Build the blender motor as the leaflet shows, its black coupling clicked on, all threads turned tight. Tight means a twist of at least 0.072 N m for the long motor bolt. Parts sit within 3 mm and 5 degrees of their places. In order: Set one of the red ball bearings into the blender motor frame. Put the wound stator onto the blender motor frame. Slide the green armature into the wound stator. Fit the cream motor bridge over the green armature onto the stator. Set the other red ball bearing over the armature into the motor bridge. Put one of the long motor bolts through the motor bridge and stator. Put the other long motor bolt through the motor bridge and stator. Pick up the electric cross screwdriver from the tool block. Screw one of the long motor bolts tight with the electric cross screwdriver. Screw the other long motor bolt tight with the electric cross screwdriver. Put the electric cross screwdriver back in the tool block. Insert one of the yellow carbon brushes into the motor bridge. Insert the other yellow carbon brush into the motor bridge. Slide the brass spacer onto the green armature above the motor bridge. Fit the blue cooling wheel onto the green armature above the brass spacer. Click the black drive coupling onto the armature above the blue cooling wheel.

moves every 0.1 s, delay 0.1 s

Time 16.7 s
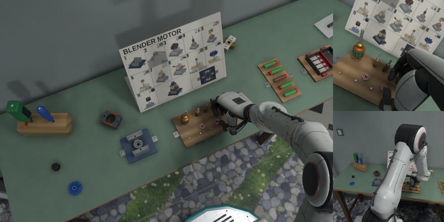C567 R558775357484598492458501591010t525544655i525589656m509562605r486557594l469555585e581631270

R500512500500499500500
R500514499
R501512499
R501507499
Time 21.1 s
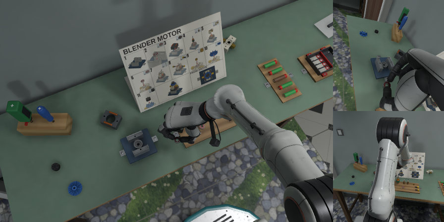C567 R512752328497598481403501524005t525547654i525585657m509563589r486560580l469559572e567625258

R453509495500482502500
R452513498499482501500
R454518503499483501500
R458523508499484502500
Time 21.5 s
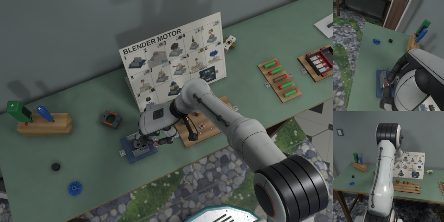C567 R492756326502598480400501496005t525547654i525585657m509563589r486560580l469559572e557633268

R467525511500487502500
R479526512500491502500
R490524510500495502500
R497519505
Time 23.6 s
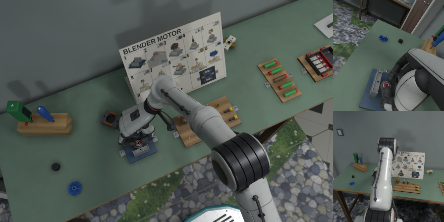C567 R477775332505598480403500474005t525547654i525585657m509563589r486560580l469559572e544652284

R500502500
R501501500
R501502500
R501502499
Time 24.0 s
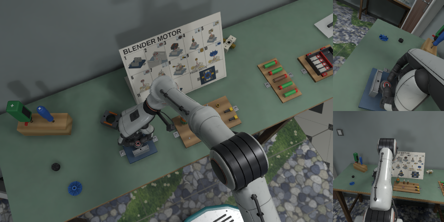C567 R476776332505598480403500474005t525547654i525585657m509563589r486560580l469559572e543653284

R501502499
hold
hold
Ri501494497m500501500r500501499
Rt500503499i500497498
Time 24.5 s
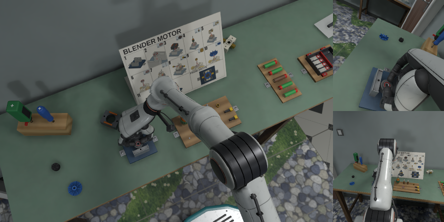C567 R476777332505598480403500474005t525547654i525585657m509563589r486560580l469559572e543653285

Rt500499500i500501500m500499500r500499500
Rm500499500r500499500
Rt500498500i500502500
Rt500498500i500503500m500499504r500499502l500499502
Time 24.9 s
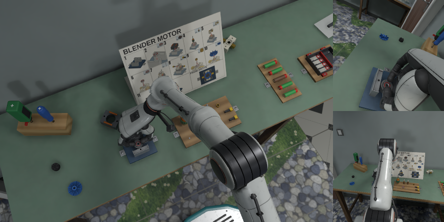C567 R476777332505598480403500474006t525547654i525585657m509563589r486560580l469559572e543653285

Rm500499508r500496505l501496504
Rm500499508r500498509l500498506
Rm500500509r500499506l501499504
Rm500500508r500500504l501499508
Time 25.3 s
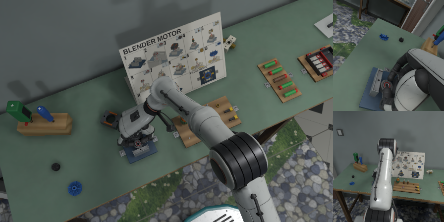C567 R476777332505598480403500474008t524545654i525588657m509561597r486557586l469557577e543653285

Rm500501507r500500503
R500492500m500500503r500500503
R500482500m500501502r500500503
R501477499m500500501r500500503
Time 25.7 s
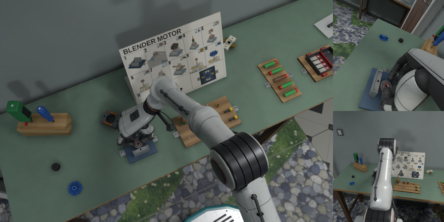C567 R476775332505598480403500474009t524545654i525588657m509562605r486557591l470555584e543653284

R501477499r500500503
R501484499
R501493500
hold
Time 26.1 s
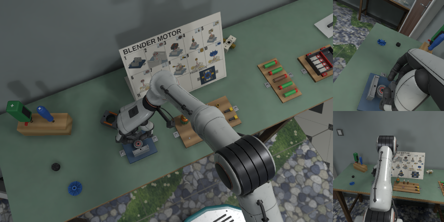C567 R476767332505598480403500474009t524545654i525588657m509562605r486557594l470555584e545648281

hold
R500499500500501500500
R497496504500503500500t500494500i499506499
R493493508500504500500t499488502i498512500
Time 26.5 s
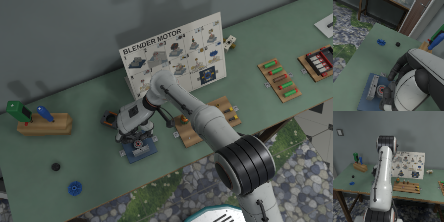C567 R476767332505598480403500475009t524545654i525588657m509562605r486557594l470555584e545648281

R490492513499506500500t497484507i496516507
R488491516498509500500t495485515i497517518
R486489519498511500500t498487518i498516520
R486489519498512501500t502483514i500512512
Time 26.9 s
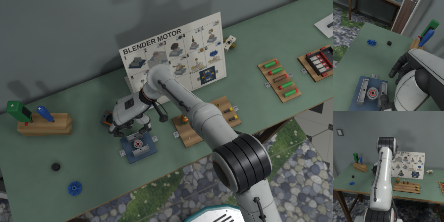C567 R471763338503597477401500486037t521527666i521609670m509562605r486557594l470555584e544651283

R486490519497512501500t501488507i500510504
R486490519497512501500
R486491518497512501500t499497501
R486492518496513501500
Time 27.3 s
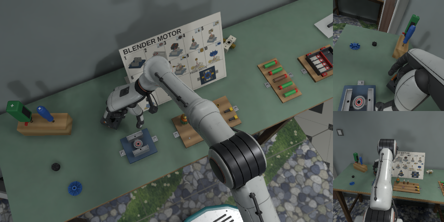C567 R464759347498596472400499505057t521513676i521621678m509562605r486557594l470555584e543654285

R486493518496512501500
R486493519496512502500
R485494519496511502500
R485497518497511502500
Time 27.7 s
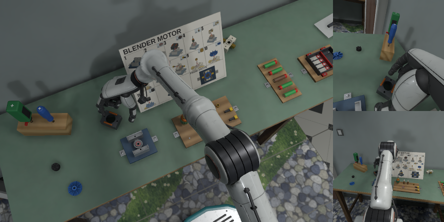C567 R458757354492594466402499521059t522512677i521622678m509562605r486557594l470555584e541659288

R485502516497510502500
R487506512497508501500
R491511507497505501500
R496512501498503501500
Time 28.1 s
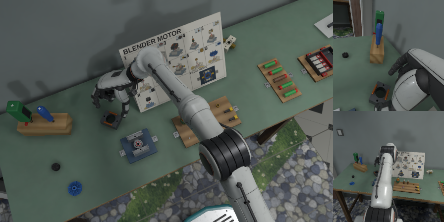C567 R450758361485591462407500536059t522512677i521622678m509562605r486557594l470555584e539667292

R499511499499502500500
R500508498
hold
hold
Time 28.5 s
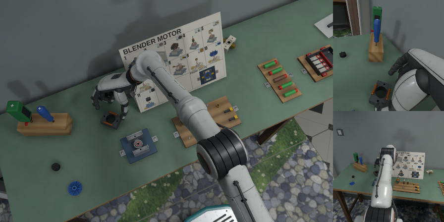C567 R449763361485590460407501538059t522512677i521622678m509562605r486557594l470555584e538670293

hold
hold
R500508497
R499516496
R499521495
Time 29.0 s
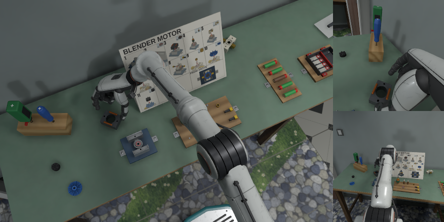C567 R449764361484591461407500538059t522512677i521622678m509562605r486557594l470555584e538670293

R499520495
R500517495
R500512496
R500505498
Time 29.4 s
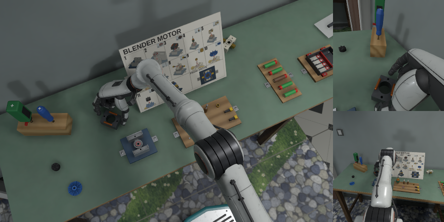C567 R448773359485590460407501538059t522512677i521622678m509562605r486557594l470555584e537673294

hold
hold
hold
Rt499502499i500496500
Rt499505499i500494500
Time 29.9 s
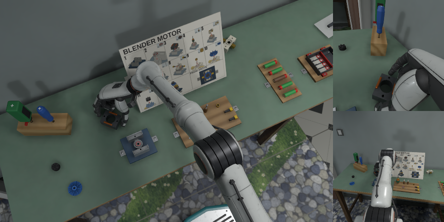C567 R448775358484591460407501538059t522512677i521622678m509562605r486557594l470555584e536674294

Rt500505500
Rt500505500i500494500
Rt500505500i500495497
Rt500504499i500495495
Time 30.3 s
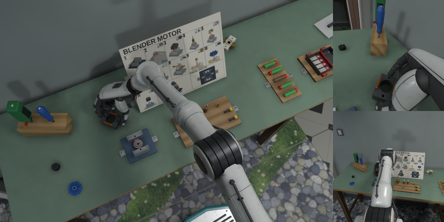C567 R448775358484591461407501538050t521517676i521616678m509562605r486557594l470555584e536674294

Rt500504496i500495491
Rt500504493i500500501
Rt501506499i501494501m500500499r500500499
Rt501516502i502484501m500500496r500501496l500501497
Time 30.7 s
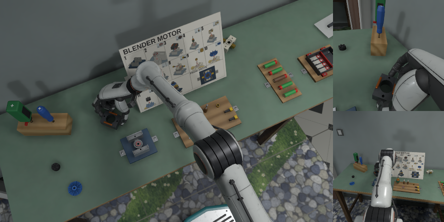C567 R448775358485591460407501538044t521521673i521611671m509562605r486557594l470555584e536674294

Rt502526501i504472494m500499495r500500496l501501496
Rt502530497i504470493m500500495r500500496
Rt502531495i503472492m500500495r500500496l501501496
Rt502532494m500500495r500500496
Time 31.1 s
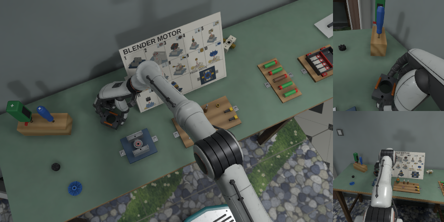C567 R448774358485591460407501538042t521522676i522608674m509561601r486557590l470556581e536674294

Rm500500496r500501496l501501497
Rm500500496r500501496l500501497
Rt503532494m500500496r500501496l500501497
R501499499m500500496r499501496l500501497
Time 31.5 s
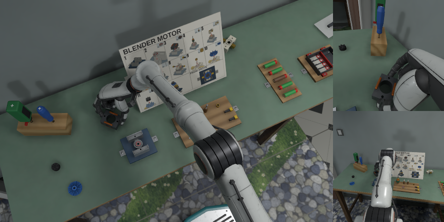C567 R448774358485591460407501537042t521522676i521608674m509562595r486558585l470558577e536674294

R501490499
R502478498500502501500t503531494m500501497r499502498l500501498
R507465494500507501500
R515460488500513500500i504473493m500502498r500502498
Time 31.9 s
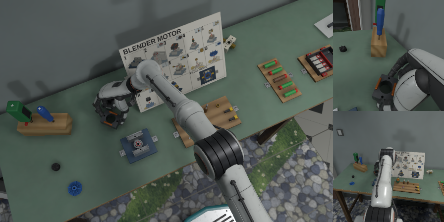C567 R448772358485590460407501538042t520522676i521608674m509562591r486559581l470559574e537671293

R522466481500516499500
R526474477499517498500
R527482475498518498500
R527485476499518498500
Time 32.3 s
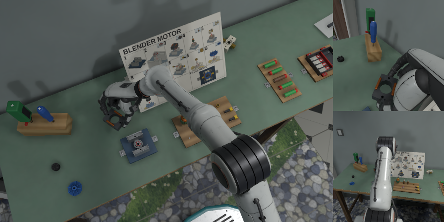C567 R456757351476590465419501559043t520522676i521609674m509564589r486560580l469559572e544647280

R527489475499517498500
R528491474498517498500
R528495473498517498500
R527500475499515498500
